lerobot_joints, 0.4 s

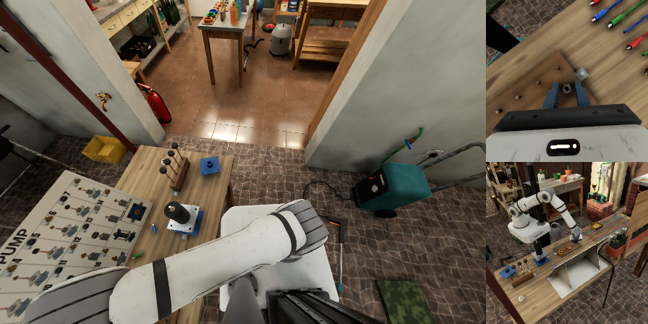R joints -110 58 89 32 50 39, -209 480 31, -31 -34 -89, -73 69 0, 30. Torso joints 532. Base. Camera -9 146 788, 52 -3 -85, -5 -100 0
{"j1.pos": -109.7, "j2.pos": 58.2, "j3.pos": 89.5, "j4.pos": 32.1, "j5.pos": 50.5, "j6.pos": 38.5, "grip.pos": 27, "t1.pos": 532.3, "forward.pos": 0.0, "left.pos": 0.0, "turn_left.pos": 0.0}

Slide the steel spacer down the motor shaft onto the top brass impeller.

{"j1.pos": -109.7, "j2.pos": 58.1, "j3.pos": 89.6, "j4.pos": 32.2, "j5.pos": 50.1, "j6.pos": 38.4, "grip.pos": 23, "t1.pos": 532.2, "forward.pos": 0.0, "left.pos": 0.0, "turn_left.pos": 0.0}
